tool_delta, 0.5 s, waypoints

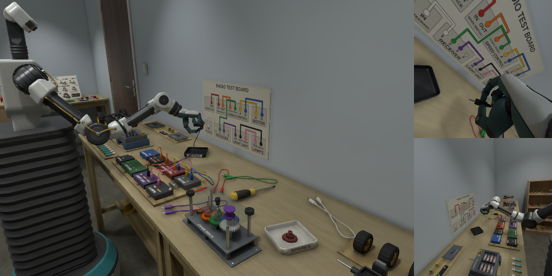R -52 376 1249, 35 92 -17, 87 -25 42, 0, tips 18 35 106, 21 56 108, 7 45 62, -10 43 56, -22 42 50. Base. Camera 533, -1 31 95, 100 3 0

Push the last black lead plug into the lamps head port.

R496495484493461451499t501512494i500488493m500499501r500500500l500500500 B500500500
